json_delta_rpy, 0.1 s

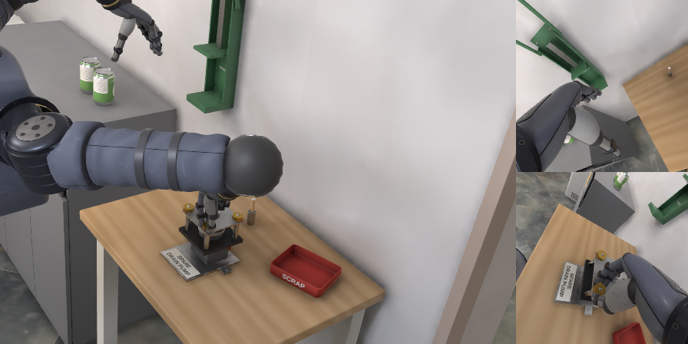R 453 -173 131, 0 0 -100, 35 94 0, 17, tips 16 30 124, 24 61 125, 6 62 125, -10 43 56, -22 42 51. L 477 181 403, 0 0 -100, -100 0 0, 96, tips 15 12 123, 21 -106 124, 4 -106 125, -13 -107 122, -28 -104 102. Camera -302 -1082 958, 61 62 -50, 76 -64 12

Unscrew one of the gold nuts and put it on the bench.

{"right": {"position": {"x": 0.8, "y": -0.8, "z": -0.2}, "rotation": {"roll": 0.1, "pitch": 0.1, "yaw": 4.7}, "grip": 0.02, "thumb": {"thumb_x": -0.6, "thumb_y": 1.9, "thumb_z": -0.9}, "index": {"index_x": -1.0, "index_y": -0.6, "index_z": -0.3}}}
